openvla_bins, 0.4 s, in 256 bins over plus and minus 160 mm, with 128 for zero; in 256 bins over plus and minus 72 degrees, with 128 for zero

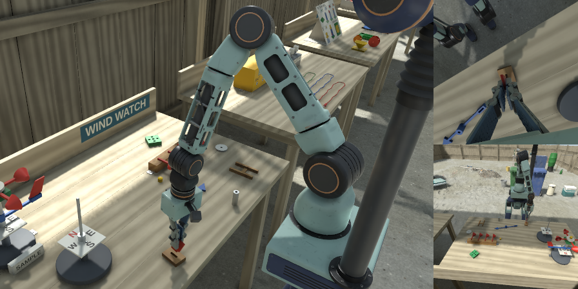R -112 273 1171, -13 83 55, -71 31 -63, 4. Base. Camera 919, 9 -85 -52

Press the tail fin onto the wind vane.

132 92 161 121 171 153 0 128 128 128
